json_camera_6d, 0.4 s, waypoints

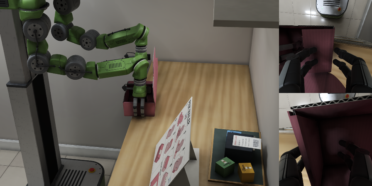R 5 90 2020, 2 90 43, 15 -43 89, 71, tips 18 -43 147, 18 44 146, -18 42 146, -18 -43 147. L 12 -80 2148, 2 94 33, 8 -33 94, 45, tips 19 30 146, 18 -31 146, -18 -29 146, -18 30 146. Base. Camera 1931, -3 -88 -48
{"right": {"position": [0.005, 0.090, 2.020], "rotation": [-0.988, -0.044, 0.146, 0.151, -0.425, 0.892], "gripper": 0.071, "thumb": [0.018, -0.043, 0.147], "index": [0.018, 0.044, 0.146], "middle": [-0.018, 0.042, 0.146], "ring": [-0.018, -0.043, 0.147]}, "left": {"position": [0.012, -0.080, 2.148], "rotation": [-0.996, -0.006, 0.086, 0.083, -0.332, 0.940], "gripper": 0.045, "thumb": [0.019, 0.030, 0.146], "index": [0.018, -0.031, 0.146], "middle": [-0.018, -0.029, 0.146], "ring": [-0.018, 0.030, 0.146]}, "base": [0.000, 0.000, 0.000]}

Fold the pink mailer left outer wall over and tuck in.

{"right": {"position": [0.002, 0.100, 2.027], "rotation": [-0.988, -0.043, 0.145, 0.150, -0.400, 0.904], "gripper": 0.083, "thumb": [0.018, -0.043, 0.147], "index": [0.018, 0.056, 0.147], "middle": [-0.018, 0.042, 0.147], "ring": [-0.018, -0.043, 0.147]}, "left": {"position": [0.018, -0.066, 2.168], "rotation": [-0.989, 0.066, 0.132, 0.094, -0.407, 0.908], "gripper": 0.032, "thumb": [0.019, 0.023, 0.146], "index": [0.018, -0.024, 0.146], "middle": [-0.018, -0.021, 0.146], "ring": [-0.018, 0.022, 0.146]}, "base": [0.000, 0.000, 0.000]}
